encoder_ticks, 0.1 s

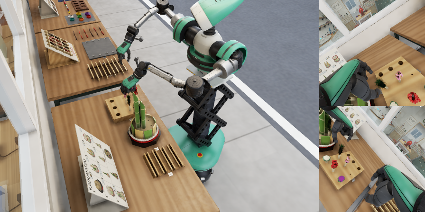R joints 35 108 -37 123 89 -42 18, 425 -379 272, 0 0 -100, 99 17 0, 26, tips 14 18 124, 15 76 125, 6 43 75, -10 40 66, -22 39 59. L joints 80 6 -81 81 44 -72 69, 536 -142 217, -2 -14 -99, -98 19 0, 32, tips 15 -14 124, 15 -79 125, 6 -44 74, -10 -40 66, -21 -39 60. Torso joints 296. Base. Camera 1095 1007 1241, -42 -61 -67, -82 57 0
2443,3274,1632,3447,3063,1569,2256,26,14,18,124,15,76,125,6,43,75,-10,40,66,-22,39,59,2958,2117,1123,2964,2552,1234,2828,32,15,-14,124,15,-79,125,6,-44,74,-10,-40,66,-21,-39,60,296,0,0,2048

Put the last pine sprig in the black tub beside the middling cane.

2443,3273,1632,3446,3063,1569,2256,27,14,18,124,15,75,125,6,44,74,-10,40,66,-21,39,59,2952,2115,1119,2960,2546,1240,2831,32,15,-14,124,15,-80,125,6,-44,74,-10,-40,66,-21,-39,60,296,0,0,2048
